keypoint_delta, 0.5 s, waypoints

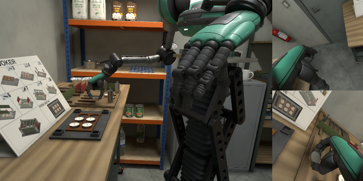R -206 277 956, 0 100 1, -99 0 15, 31, tips 15 22 124, 24 69 126, 6 69 125, -10 42 56, -22 42 51. L 114 78 303, 1 100 -1, 88 0 48, 96, tips 15 12 123, 21 -106 124, 4 -106 125, -13 -107 122, -28 -104 102. Base. Camera 1191, 1 24 97, 100 -3 0

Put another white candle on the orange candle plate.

R519499383488499500516500496t501512497i499494499m500494498r500500501l500500500 L500500500500500500500500500 B500500500
